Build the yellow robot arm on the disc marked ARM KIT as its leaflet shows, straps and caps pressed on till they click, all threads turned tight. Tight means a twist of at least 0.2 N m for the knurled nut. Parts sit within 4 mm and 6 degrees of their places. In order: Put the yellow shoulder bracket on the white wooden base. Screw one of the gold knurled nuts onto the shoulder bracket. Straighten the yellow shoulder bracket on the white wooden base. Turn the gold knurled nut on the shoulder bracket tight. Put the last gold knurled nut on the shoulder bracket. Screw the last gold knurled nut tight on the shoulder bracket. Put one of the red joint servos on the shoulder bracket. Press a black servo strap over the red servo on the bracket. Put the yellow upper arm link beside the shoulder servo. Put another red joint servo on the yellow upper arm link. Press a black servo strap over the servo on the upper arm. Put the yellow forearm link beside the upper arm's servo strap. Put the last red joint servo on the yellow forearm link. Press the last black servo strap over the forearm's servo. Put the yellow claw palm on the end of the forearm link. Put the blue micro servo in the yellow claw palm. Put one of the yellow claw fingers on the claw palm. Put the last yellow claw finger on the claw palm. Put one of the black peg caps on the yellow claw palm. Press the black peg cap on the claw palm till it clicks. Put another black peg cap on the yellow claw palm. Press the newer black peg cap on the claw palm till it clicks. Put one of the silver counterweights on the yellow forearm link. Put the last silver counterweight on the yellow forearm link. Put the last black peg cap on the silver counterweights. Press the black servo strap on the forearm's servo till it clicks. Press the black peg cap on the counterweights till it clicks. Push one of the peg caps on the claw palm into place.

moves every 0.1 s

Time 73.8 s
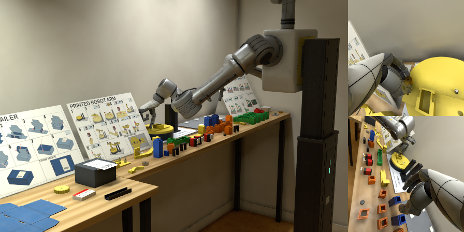C511 R555599889500600500403500478043t514521634i526580635m507580635r489543571e658575923 L461626834500600502598499518024t515469634i525429634m506430634r489455564e513583752

L501499501498455500500i500501501m501502501r500502508
L502498501498471500500i500503501
L502498500498492501500t500499500i501500500m500499500
L501499499499512501500t501491499i500503499m500502499r500499499
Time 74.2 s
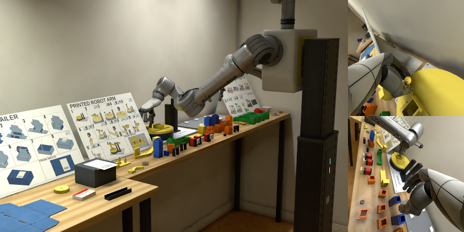C511 R555600890500600500403500478043t514521634i526580635m507580635r489543571e659575923 L461626834500600500582500558024t515470634i526430636m507430635r489457571e517585767

L500500498500531500500t501485497i499505498m500506498r500500497e488496467
L500500498500545500500t501483495i499507498m500508497r500500497
L500499497500553500500t501485495r500500497
L500499498500556499500t501484495i499507498r500500497e484481444
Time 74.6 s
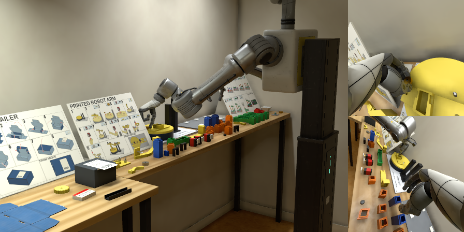C511 R555599890500600500403500478043t514521634i526580635m507580635r489543571e659575923 L461626834499600499600501502019t516467634i525431635m507432634r489457568e512582749

L500499498501556499500t501484496m499507498r500500497
L500499498501556499500t501485496r500499497
L501499498501556499500t501485496r500499497e483463468
L501499498501556499500t501487496m500505498
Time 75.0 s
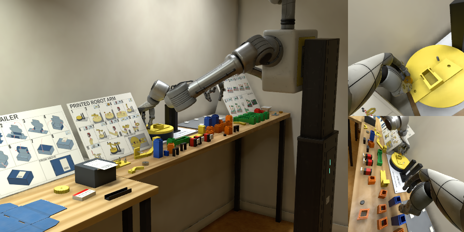C511 R555599889500600500402500478043t514521634i526580635m507580635r489543571e659575923 L461626834499600498568499427017t516465634i525430635m506434634r489456564e504570731

L501498499502545499500t500495498i500504499m501502499r500501500
L501498500502530499500t500501500i500501500m501500500r500501502
L503498501502510499500t500501500i499501499m501498500
L504498501501492499500t500502501i499501500m500497501
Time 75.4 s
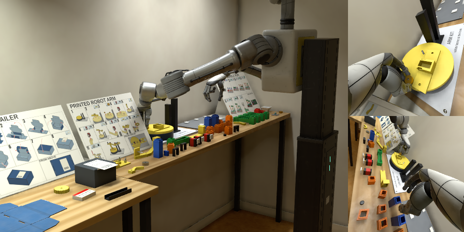C511 R554600889500600500403500478043t514521634i526580635m507580635r489543571e658575923 L460626833499600500530500405019t516466634i526428635m506434634r489457565e500559728

L505498500500475499500t500502500i499500500m500497501
L504498501500462500500t500502500i500499500m500496501
L502499502501456500500t500503500i500499499m500496500
L501500501501454501500i500499499
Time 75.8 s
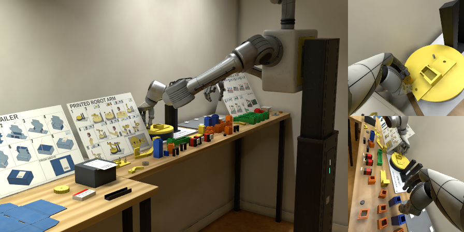C511 R555599889500600500402500478043t514521634i526580635m507580635r489543571e659575923 L461626834501600500572500431025t515469634i525427635m506429635r489457565e505570730

L501500501500454501500t500502500m500498500r500500501e512527533
L501499501499454501500t500502500m501499500r500500503
L501498501499462501500i500501500m501499500r500500504
L502499501499475501500i500501501r500500504
